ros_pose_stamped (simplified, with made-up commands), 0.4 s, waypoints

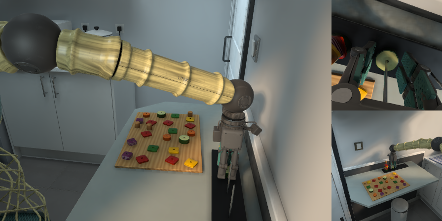R 954 -495 39, 0 1 -100, -37 -93 -1, 49. Camera 637 -1072 525, 20 88 -43, 98 -22 1
pose: {position: {x: 0.9545, y: -0.4954, z: 0.0393}, orientation: {x: -0.983, y: 0.186, z: 0.001, w: 0.005}}
gripper: {position: 0.0492}

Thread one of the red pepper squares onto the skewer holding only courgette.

pose: {position: {x: 0.9505, y: -0.4924, z: 0.1240}, orientation: {x: -0.983, y: 0.184, z: 0.001, w: 0.005}}
